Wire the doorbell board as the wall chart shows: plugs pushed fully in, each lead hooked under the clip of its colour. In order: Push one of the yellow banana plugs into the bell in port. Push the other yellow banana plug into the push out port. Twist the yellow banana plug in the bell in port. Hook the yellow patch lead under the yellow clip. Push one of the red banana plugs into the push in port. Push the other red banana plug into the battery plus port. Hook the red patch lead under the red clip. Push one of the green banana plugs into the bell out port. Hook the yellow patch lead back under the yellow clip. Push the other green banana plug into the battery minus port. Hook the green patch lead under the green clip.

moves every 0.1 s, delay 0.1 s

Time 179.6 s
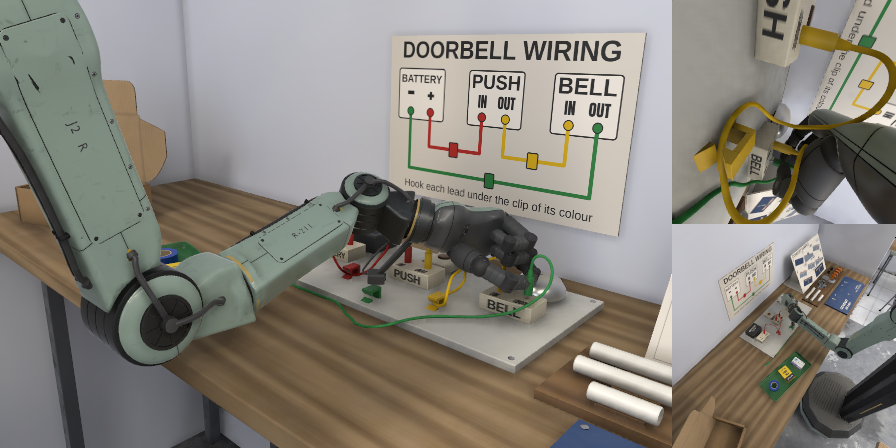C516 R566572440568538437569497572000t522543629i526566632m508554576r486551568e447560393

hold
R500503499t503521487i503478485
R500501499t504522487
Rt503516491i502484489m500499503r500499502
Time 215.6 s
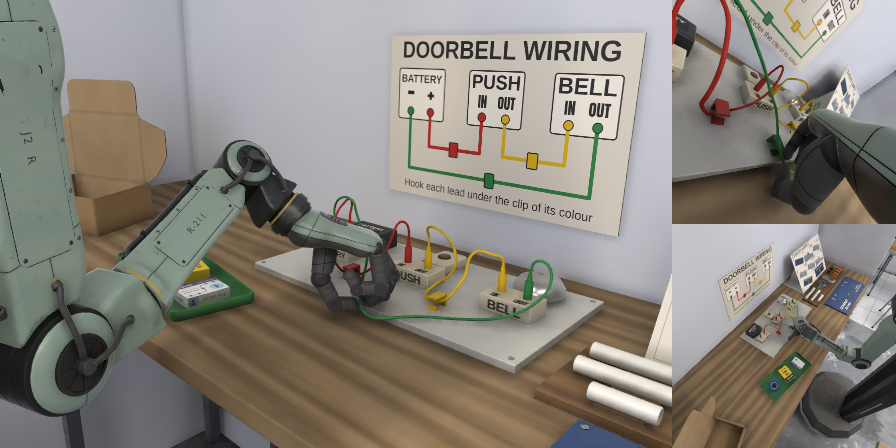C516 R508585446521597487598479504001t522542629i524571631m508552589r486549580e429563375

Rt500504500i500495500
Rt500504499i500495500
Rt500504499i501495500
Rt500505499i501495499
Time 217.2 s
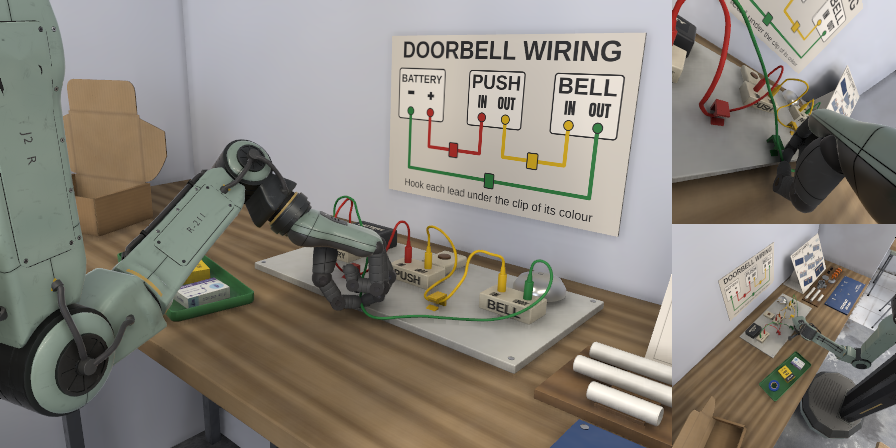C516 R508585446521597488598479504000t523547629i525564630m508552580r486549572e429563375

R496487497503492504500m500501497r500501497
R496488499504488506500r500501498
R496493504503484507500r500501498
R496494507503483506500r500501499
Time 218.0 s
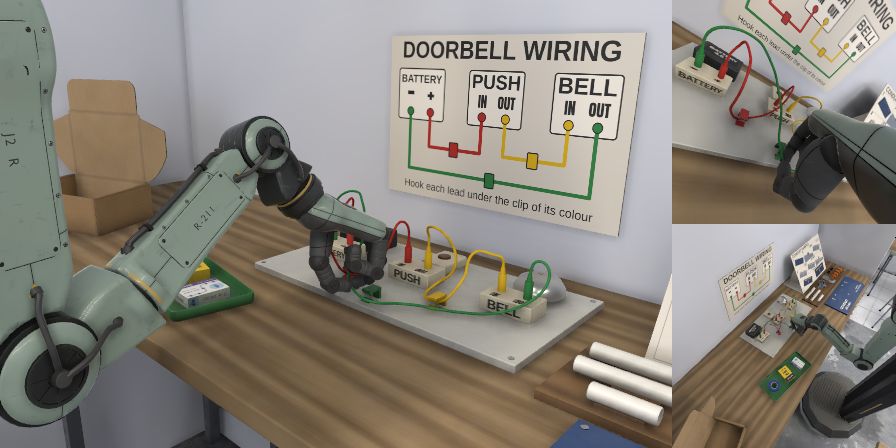C516 R504580450507600500591493541000t523546629i525564630m508554576r486552567e427563372

R499503511503481507500
R502509509503487506500
R505514506503493504500
R504509503503497502500
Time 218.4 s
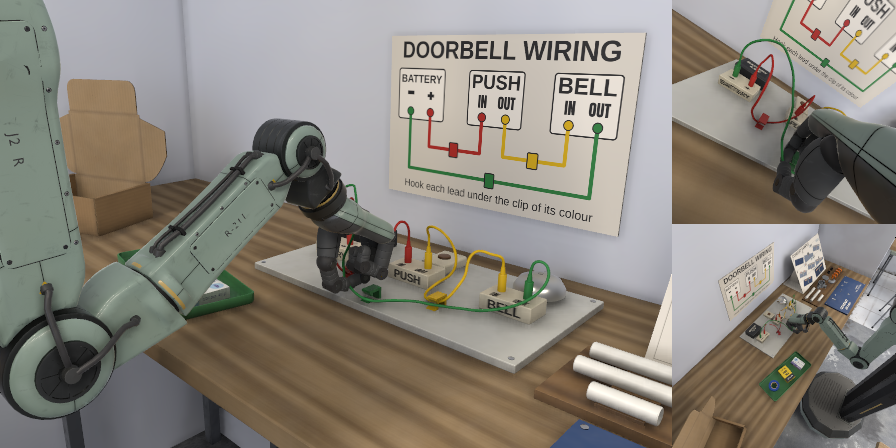C516 R503582454496600504577501564000t523546629i525564630m508554576r486552567e430563375

hold
Rt500506497i501495498
Rt500504498i501496499
R501501501t500503498i501497499m500499501r500500502
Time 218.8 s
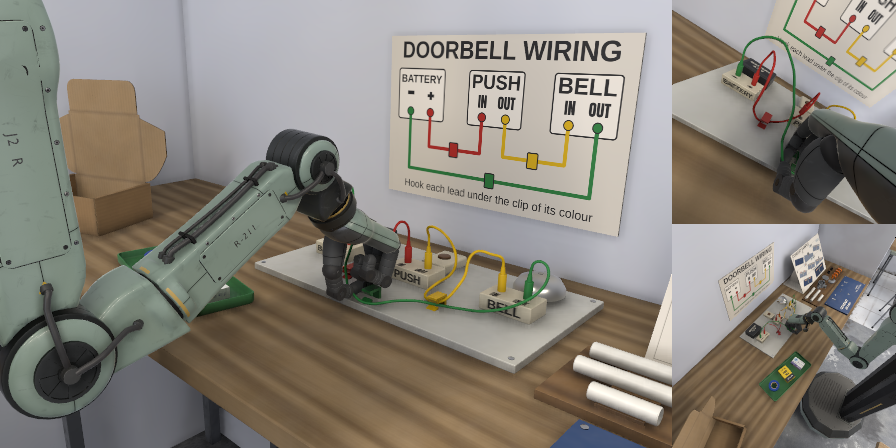C516 R504584455494600507575500566000t523546629i525564630m508554576r486552567e430563375

R505501504501502500500m500499502r500499502
R510500507501504501500t500504498m500499503r500499503
R511500509502507502500
R511500509503510502500
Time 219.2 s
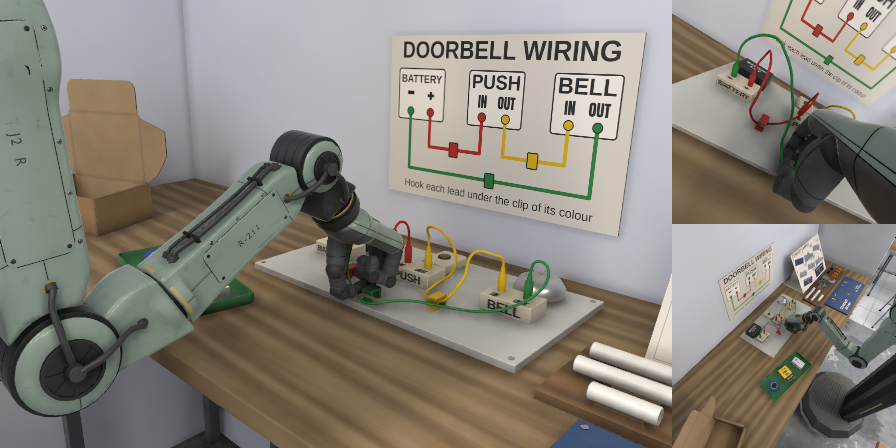C516 R506585457493599508577500564000t523546629i526564631m508553578r486551569e432563377

R508500507503512502500m500500501
R505499505503513501500
R504499503502513501500
R504500503502512501500t500505497i500496498m500500499
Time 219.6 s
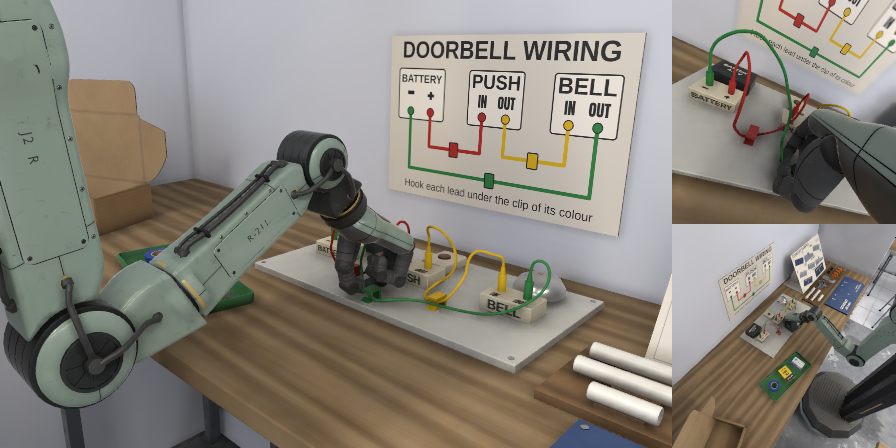C516 R510584461492599514587500549000t523546629i526564631m508553579r486551570e434563379

R503499502501512500500t500506497i500495498m500500498r500500499
R502497501500511500500i500495497m500501497r500501498
R501496501500511500500t500507496i501494497
R501497501500510500500t500508496r500501498
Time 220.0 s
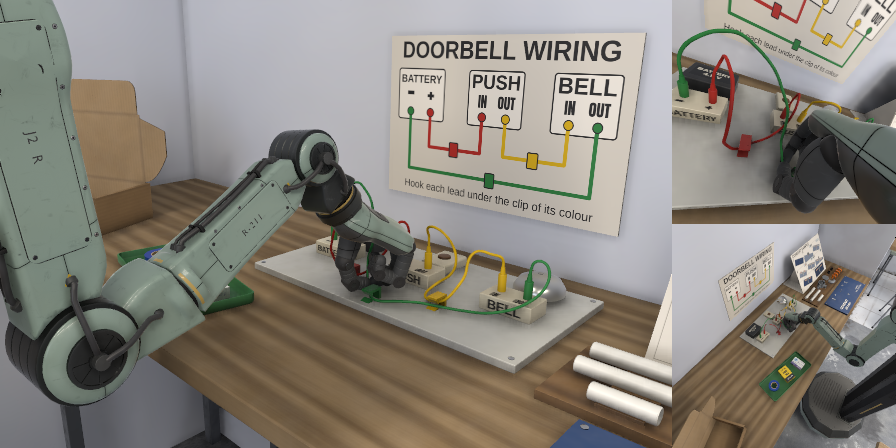C516 R511584461494598517595500532000t523546629i525563631m508553578r486551569e434563380

R501499500500506499500t500507496m500500499
Rt500508496
R500500500t500506497i501496498
Rt500504498i501497499m500500501
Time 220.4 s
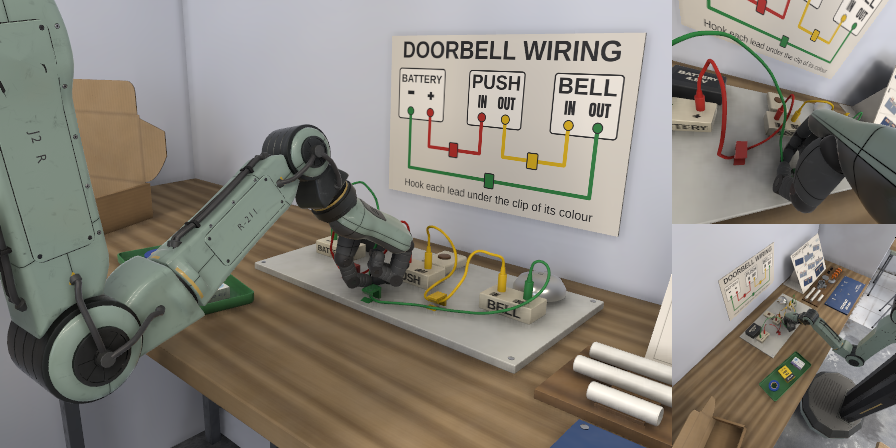C516 R512583462496598517597500523000t523546629i525563631m508554576r486552568e434563381

Rr500499501
Rt500501498i500501499m500499504r500498504
Rt500495499i499508500m500498509r500499506
Rt500491500i498512500m500500509r500499506
Rt500491500i498511500m500500507r500499507
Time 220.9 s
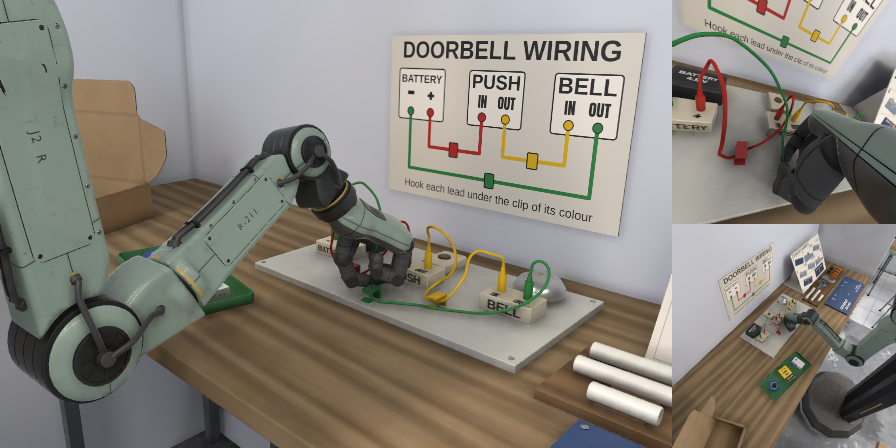C516 R512583462496598517597500523000t523542628i525570631m508552584r486550573e434563381

Rt500495500i499506500m500500505r500499506
Rm500500503r500499505
hold
R500499500m500500501
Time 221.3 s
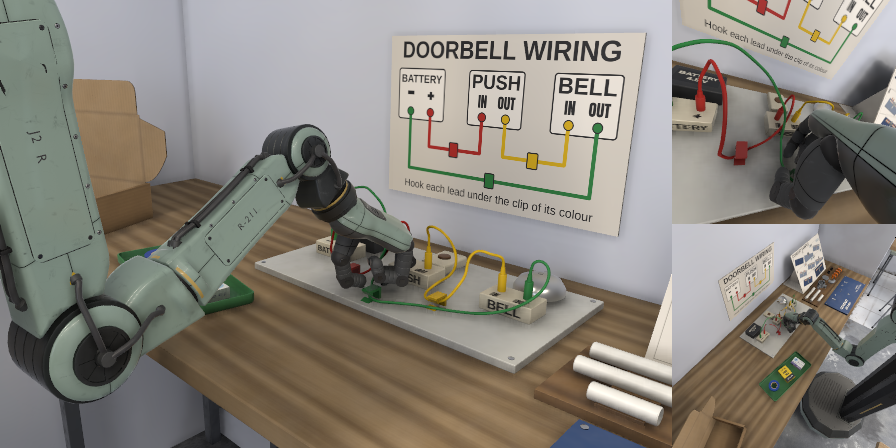C516 R512583462496598517597500523009t523537628i524576631m508553589r486549579e434563381

R499492499498500500500
R499484497495500500500
R499479491492499499500
R499477485490497497500
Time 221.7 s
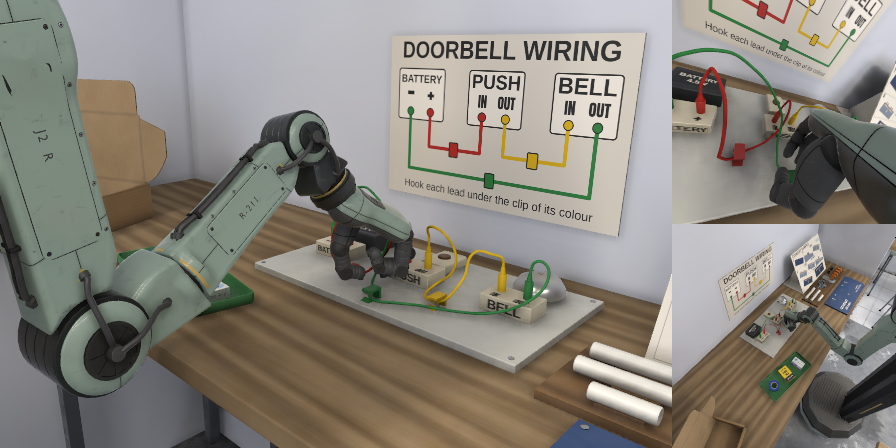C516 R511578460497599513597500523009t523537628i524576631m508552589r486549580e436563383

R498476481485494496500
R499477479480492494500t500498500i500502500
R501480479478491493500t499494501i499505500
R501483478477491492500t500491501i499508500
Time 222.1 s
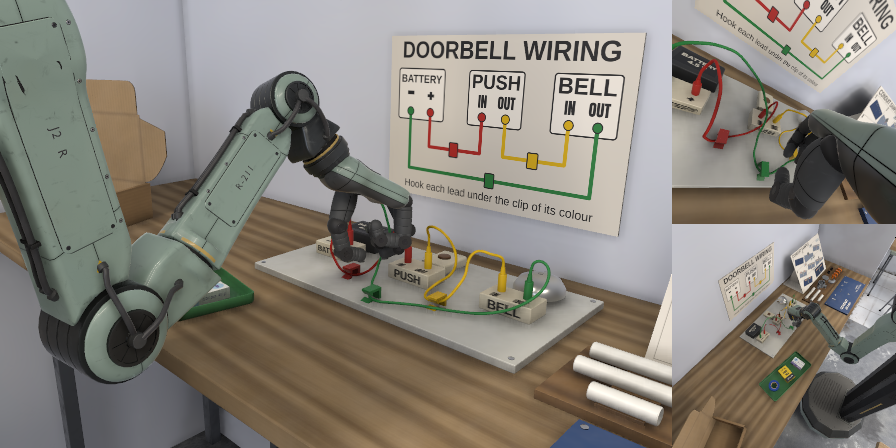C516 R511568451505599489595499532010t523536628i524577631m508552589r486549580e439562387

R501485477477490491500t500489501i499510500
R502487476477490490500t499490501i498510501
R502488476478490489500i499507501
R502490477479490489500
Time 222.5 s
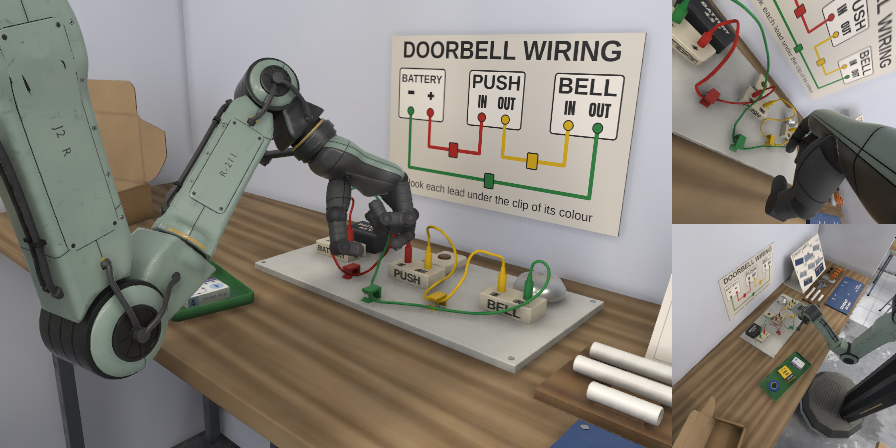C516 R513561439523588459589499546028t522524630i522589631m508552589r486549580e439562389

R502492479482491490500
R502494483485493492500
R501497490491496496500
R501499497
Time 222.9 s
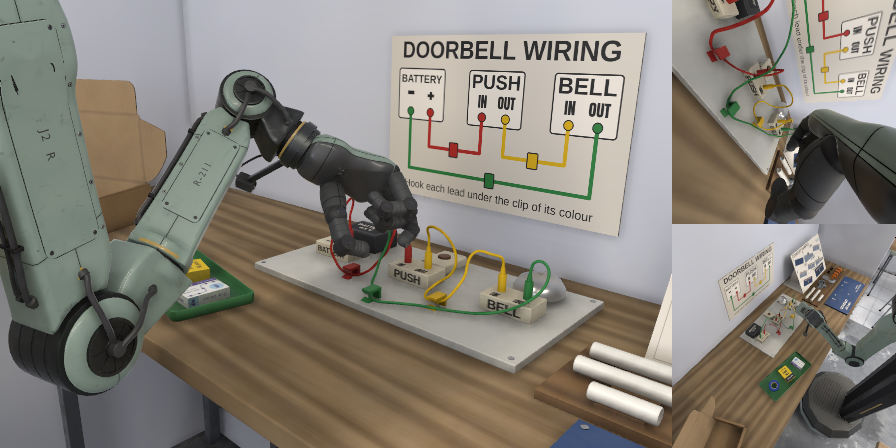C516 R514557430540571442582501557031t521522630i522591632m508552589r486549580e434563383

hold
hold
R500492497499500499500t499498503i499501503
R500483494498500498500t497495509i498504508
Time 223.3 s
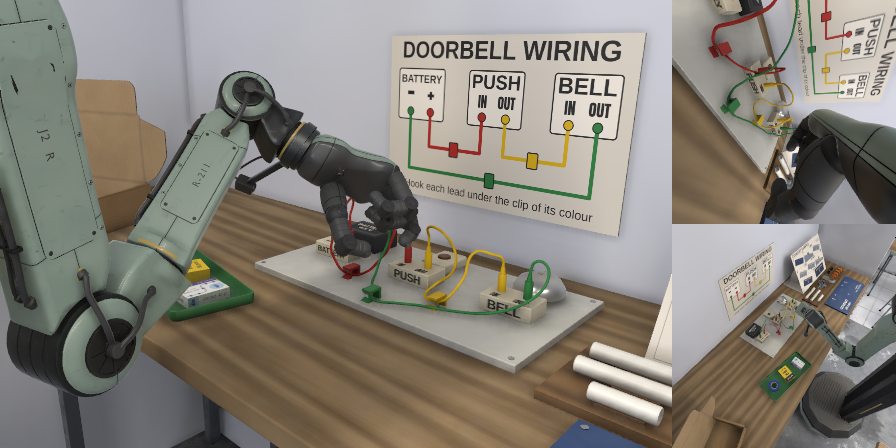C516 R515557430540571442582501557031t521522630i522591632m508552589r486549580e434563383

R500479493497500497500t497492514i498506513
R501479493497500497500t499492514i499506514
R501479494497501498500t503494510
R501481494497501498500i500503505
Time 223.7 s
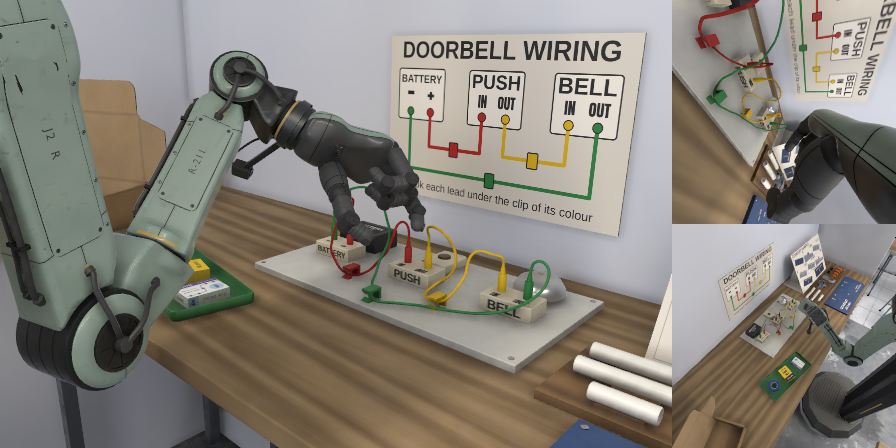C516 R515547426543567439582500558044t519513646i519599647m508552589r486549580e435563385

R500489496497500499500
hold
R500499500t500499500
Rt497499500
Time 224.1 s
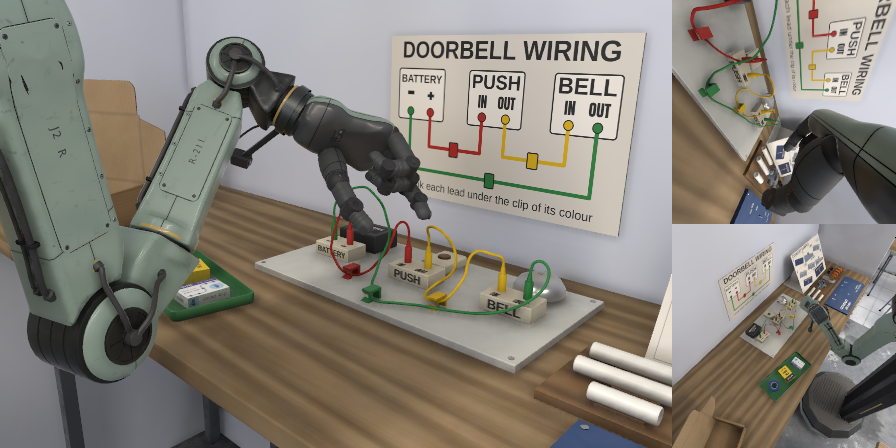C516 R515543425544564437582500557047t522511649i519601650m508552589r486549580e436562387

hold
Rt498500500
hold
hold
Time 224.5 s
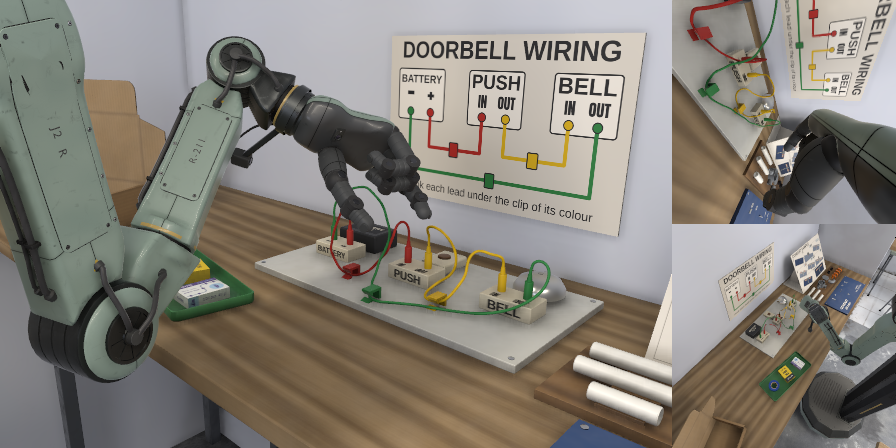C516 R515543425544564437582501557048t519510649i519601650m508552589r486549580e436562388

hold
hold
hold
hold
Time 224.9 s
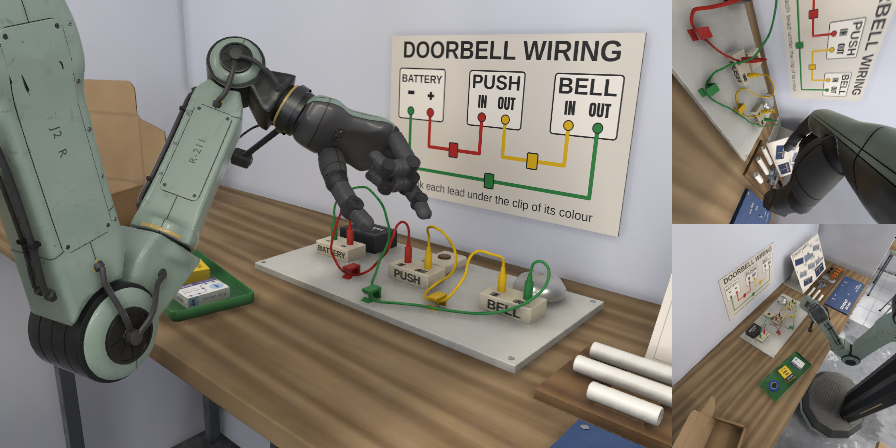C516 R515543425544564437582500557048t519510649i519601650m508552589r486549580e436562388

done
